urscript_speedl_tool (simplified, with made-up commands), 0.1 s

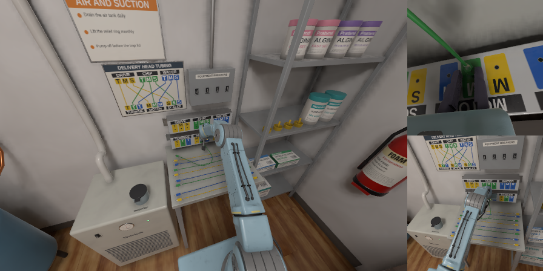R -15 658 829, -15 85 51, -96 0 -28, 22. Camera 735, 0 59 80, 100 0 0

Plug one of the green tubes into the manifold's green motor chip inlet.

speedl(in_tool([0.019, 0.046, -0.129, -0.11, 0.08, -0.13]), a=5)
rq_move(175)
